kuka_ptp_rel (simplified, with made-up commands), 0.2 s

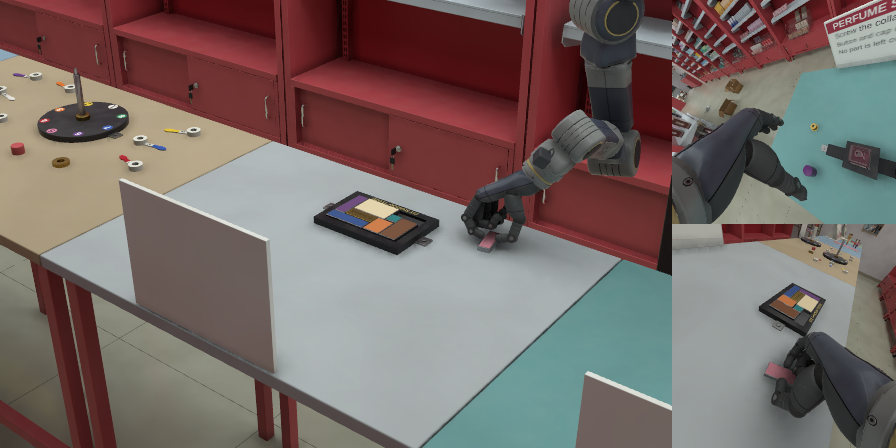R joints 45 -9 -49 120 -44 -92 88, 384 -292 824, 36 0 -93, 1 -100 0, 9, tips 18 29 107, 18 63 108, 7 44 73, -10 40 65, -21 39 59. L joints -28 81 53 95 -66 -92 -20, 539 330 1088, 3 0 -100, -81 -58 -2, 96, tips 15 12 123, 21 -106 124, 4 -106 125, -13 -107 122, -28 -104 102. Torso joints 546. Base. Camera 1800 213 1695, -76 -43 -49, -49 87 -2

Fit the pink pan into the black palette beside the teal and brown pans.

R: GRIP(0.0)
R: SET_thumb({thumb_x 0.1, thumb_y 1.8, thumb_z -1.2})
R: SET_index({index_x 0.2, index_y -2.5, index_z -0.5})
R: SET_ring({ring_x 0.0, ring_y 0.0, ring_z -1.2})
R: SET_little({little_x -0.1, little_y 1.0, little_z -1.2})
